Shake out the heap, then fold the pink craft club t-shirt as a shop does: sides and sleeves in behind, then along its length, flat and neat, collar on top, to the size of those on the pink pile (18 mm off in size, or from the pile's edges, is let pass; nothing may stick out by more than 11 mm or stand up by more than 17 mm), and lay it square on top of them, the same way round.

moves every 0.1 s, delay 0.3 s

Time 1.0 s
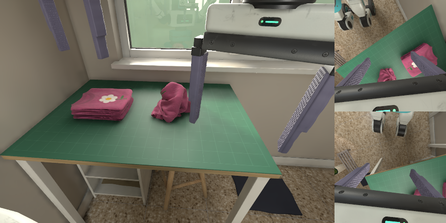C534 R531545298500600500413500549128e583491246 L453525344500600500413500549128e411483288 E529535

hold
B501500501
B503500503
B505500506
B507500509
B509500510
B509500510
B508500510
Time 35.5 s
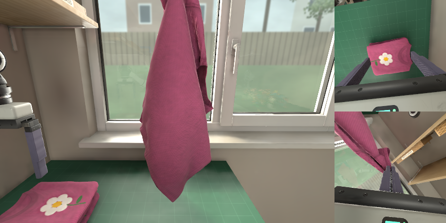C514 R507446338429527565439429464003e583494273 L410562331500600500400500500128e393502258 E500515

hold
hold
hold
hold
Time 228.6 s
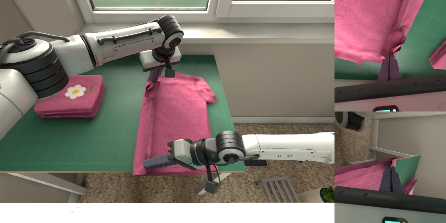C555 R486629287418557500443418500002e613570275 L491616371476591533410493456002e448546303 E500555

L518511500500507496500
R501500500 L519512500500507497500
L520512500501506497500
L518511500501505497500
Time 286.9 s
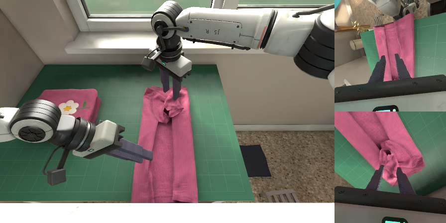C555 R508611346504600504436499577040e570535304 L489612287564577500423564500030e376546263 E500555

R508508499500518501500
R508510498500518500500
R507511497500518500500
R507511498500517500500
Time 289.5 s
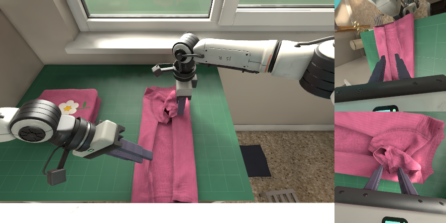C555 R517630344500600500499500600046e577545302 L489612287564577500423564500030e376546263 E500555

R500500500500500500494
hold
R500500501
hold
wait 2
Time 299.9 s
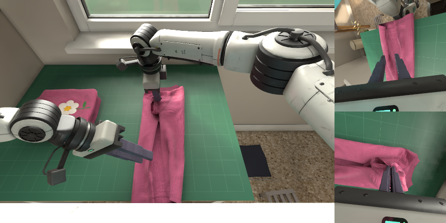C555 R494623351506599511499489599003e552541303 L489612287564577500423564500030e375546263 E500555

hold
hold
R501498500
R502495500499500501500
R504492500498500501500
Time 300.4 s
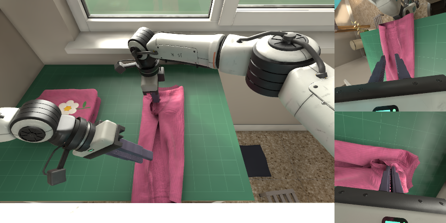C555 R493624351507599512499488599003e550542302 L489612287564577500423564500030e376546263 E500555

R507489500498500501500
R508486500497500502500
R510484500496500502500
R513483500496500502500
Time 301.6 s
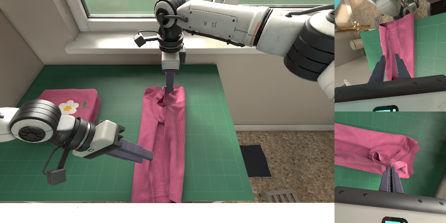C555 R508607350500600500500500600003e567534304 L489612287564577500423564500030e376546263 E500555

R524491499
R523494499500500501500
R523497500
R523500500499500502500
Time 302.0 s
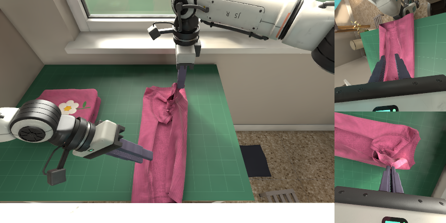C555 R517603350500600500500500600003e575532303 L489612287564577500423564500030e376546263 E500555

R522502500499500504500
R522505499500500505500
R522506499500500505500
R521507500500500504500
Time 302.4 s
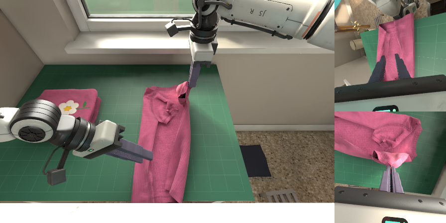C555 R528602350496600500500500600003e587532301 L489612287564577500423564500030e376546263 E500555

R518508500499500504500
R515507500499500503500
R512506500500500502500
R509505500500500502500
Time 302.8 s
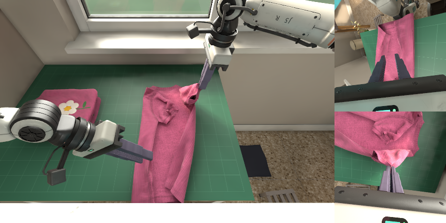C555 R537605350489599500499500600003e597535297 L489612287564577500423564500030e376546263 E500555

R506504500
R503502501
hold
R500500500
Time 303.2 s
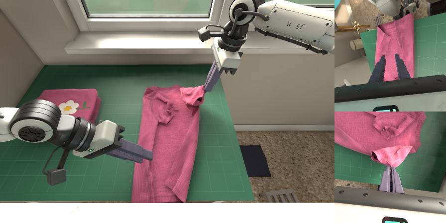C555 R541607350486599499500501600003e601537295 L489612287564577500423564500030e375546263 E500555

hold
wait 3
R503501500501500501500
R507504500501500502500
R512507500500500504500
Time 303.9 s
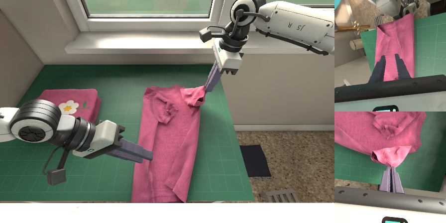C555 R542607350487599499500501600003e601537295 L489612287564577500423564500030e376546263 E500555

R515510499499500505500
R517513499500500505500
R516514499500500505500
R514515499500500505500
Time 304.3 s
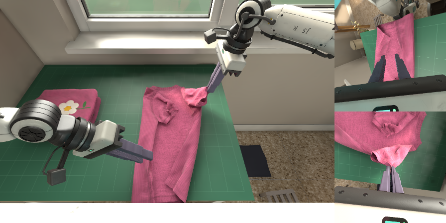C555 R545609350482598500499500600003e606539292 L489612287564577500423564500030e376546263 E500555

R513516500500500505500
R513517499500500505500
R512518498500500505500
R510519499500501504500
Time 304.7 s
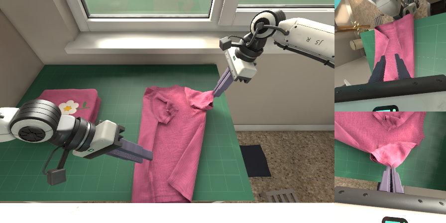C555 R552616349475597500499500600003e611543287 L489612287564577500423564500030e376546263 E500555

R508519499500500504500e505506494
R505514499500500503500
R504509500
R501505500500500501500
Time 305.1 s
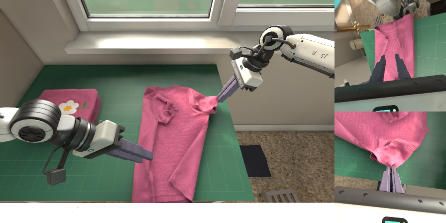C555 R557624349468595500500500600003e614547284 L489612287564577500423564500030e375546263 E500555

hold
hold
hold
hold
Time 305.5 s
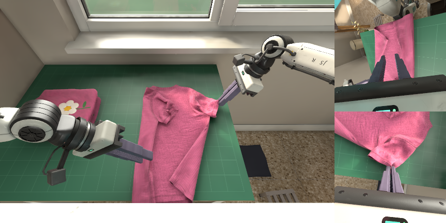C555 R558627348466594500500500600003e615548283 L489612287564577500423564500030e376546263 E500555

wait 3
R502500501
R504501502
R505502502
R506503502
R507503503
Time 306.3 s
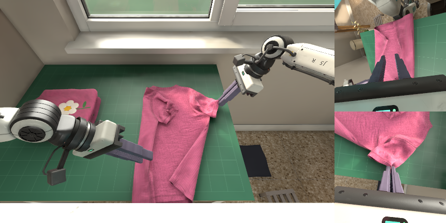C555 R559627349466594500500500600003e615548283 L489612287564577500423564500030e376546263 E500555

R507503504
R505502503
R504502502
hold
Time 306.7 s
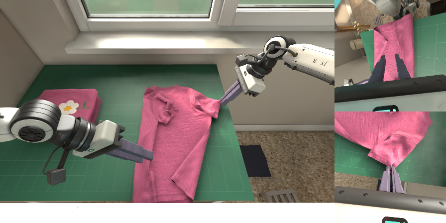C555 R561629350466594500500500600003e614549283 L489612287564577500423564500030e376546263 E500555

R501500501
hold
hold
hold
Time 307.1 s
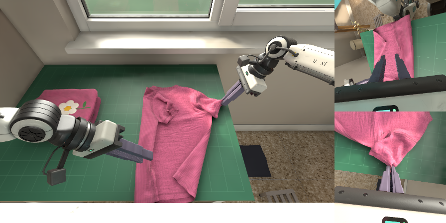C555 R563629351466594500499500600003e614549284 L489612287564577500423564500030e376546263 E500555

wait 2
R500500502 L500500502 B499500500
R500500504 L500500504 B497500500
R500500506 L500500506 B494500500
R500500507 L500500508 B491500500
R500500509 L500500509 B490500500
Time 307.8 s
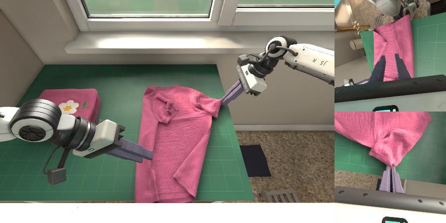C555 R563629352466594500499500600003e614549284 L489612287564577500423564500030e376546263 E500555

R500500511 L500499511 B488500500
R500500513 L500500513 B487500500
R500500514 L500500514 B485500500
R500499515 L500500515 B485500500
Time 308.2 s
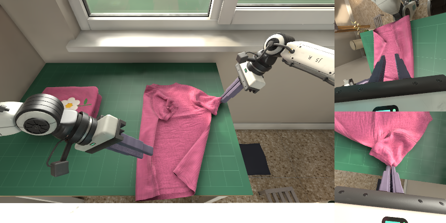C555 R563629355466594499499500600003e610549287 L489612291564577500423564500030e377546265 E500555

R500500515 L500500515 B485500500
R500500515 L500500514 B485500500
R500500514 L500500514 B485500501
R500500513 L500500513 B486500501
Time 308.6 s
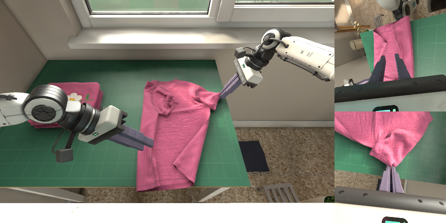C555 R563629362466594499499500600003e604550291 L489612298564577500423564500030e378546267 E500555

R500501512 L500500512 B487500500
R500501511 L500500511 B489500500
R500500509 L500500509 B491500500
R500500507 L500500507 B493500500
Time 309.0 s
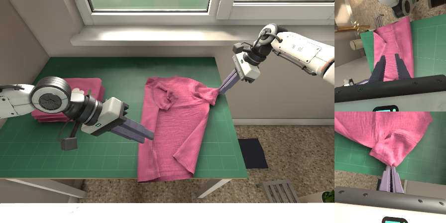C555 R563629367466594499499500600003e596550295 L489612303564577500423564500030e380546270 E500555

R501500505 L500500505 B495500500
hold
R500500501
hold
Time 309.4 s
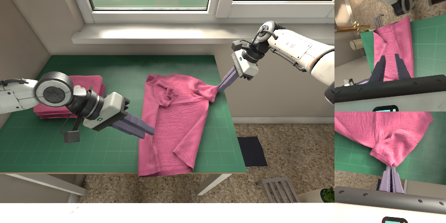C555 R563629371466594500499500600003e591551297 L489612306564577500423564500030e381547271 E500555

hold
hold
L500500500
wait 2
L501500500501502501500
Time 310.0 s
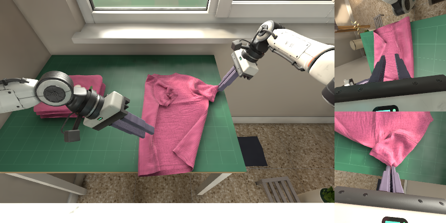C555 R563629371466594500499500600003e591550297 L489612307564577500423564500030e381547271 E500555

L503500499502503501503
L505500499503505502500
L506501499504507503505
L508501499505509504500
L509501499506511505504
L511501498508512506500
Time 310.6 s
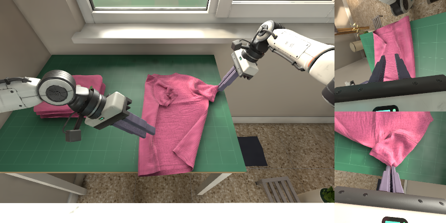C555 R563629371466594500500500600003e591550298 L490612306562578499422562507030e383547274 E500555

L511501498509514506503
L511501497509515506500
L511501498509515507504
L511501498509515507500
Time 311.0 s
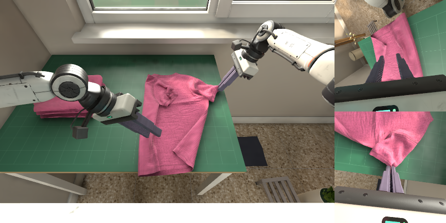C555 R563629371466594500500500600003e591550297 L494612306556582498420555524038e387546279 E500555

L511501498509515507503
L510501497508515506500
L510501498508515506500e520492515
L509501497508515506500e520490514
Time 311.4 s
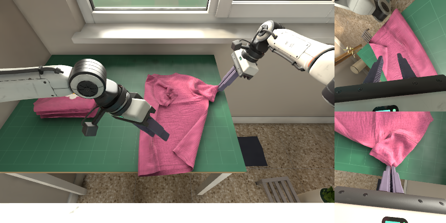C555 R563629371466594500500500600003e591550297 L499613305546589497425541551048e397544288 E500555

L509502497507515507504
L509503497506516506500
L508504496505517506500
L508505496504517506500
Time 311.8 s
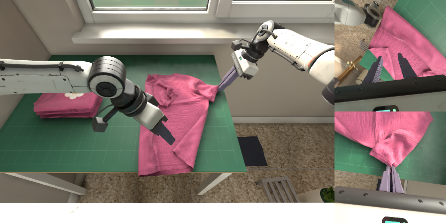C555 R563629371466594500500500600003e590551298 L503614303537593499436527572052e406541294 E500555

L508506496504517507503
L508507496504517506500
L507508496504517506500
L506509496504516506500
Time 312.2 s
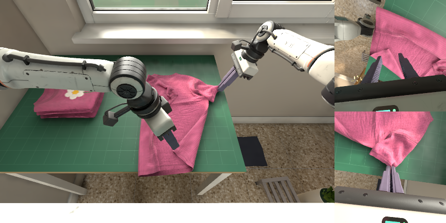C555 R563629371466594500500500600003e590551298 L507616302528596497454516588055e416540299 E500555

L507509496504516506500
L506509496504515506500
L504508497503513505503
L503507498502510504500
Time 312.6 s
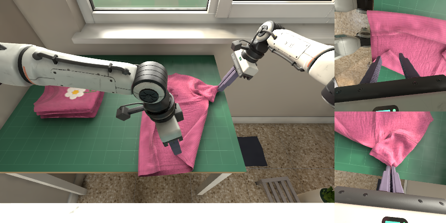C555 R563629371466594500500500600003e590551298 L510619300518598497477507597055e426540302 E500555

L503505498502508503500e511498502
L502504498502506502500e509495502
L501503499501504501500e506497501
L501501499
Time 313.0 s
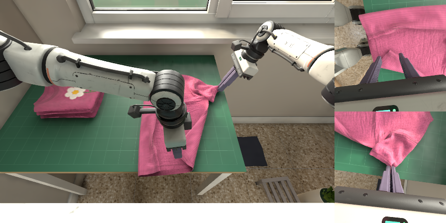C555 R563629371466594500500500600003e590551297 L512623299510599499495502600058e432540303 E500555

hold
hold
hold
L500503500
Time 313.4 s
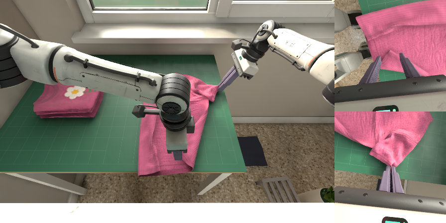C555 R563629371466594500500500600003e591550298 L512623298509600500500500600058e434538304 E500555

L500506500
L500509500
L500511500
L501512500
L501511501
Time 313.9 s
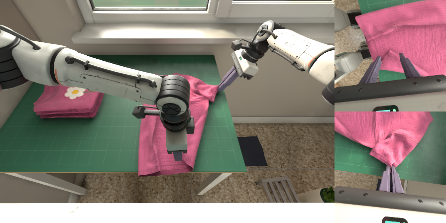C555 R563629371466594500500500600003e591550297 L513625298509600500500500600058e434540304 E500555

L500509501
L500507500
hold
L500501500
